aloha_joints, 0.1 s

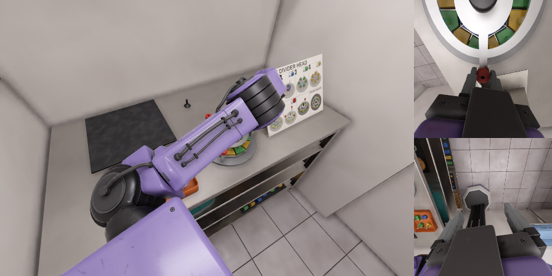R joints 151 45 65 107 -2 -123 99, 388 -170 385, 0 0 -100, 0 -100 0, 94. L joints 113 -8 -41 62 67 -79 136, 621 378 98, 0 -1 -100, 54 84 -1, 29. Torso joints 734. Base. Head 52 48. Camera 99 62 628, 41 53 -74, 79 -62 0
[1.968, -0.143, -0.714, 1.075, 1.176, -1.377, 2.375, 0.31, 2.632, 0.784, 1.142, 1.870, -0.043, -2.147, 1.730, 1.00, 0.734, 0.000, 0.000, 0.000, 0.906, 0.838]

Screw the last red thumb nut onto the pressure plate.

[1.959, -0.141, -0.714, 1.071, 1.174, -1.367, 2.372, 0.00, 2.631, 0.782, 1.143, 1.868, -0.043, -2.147, 1.730, 1.00, 0.734, 0.000, 0.000, 0.000, 0.905, 0.837]
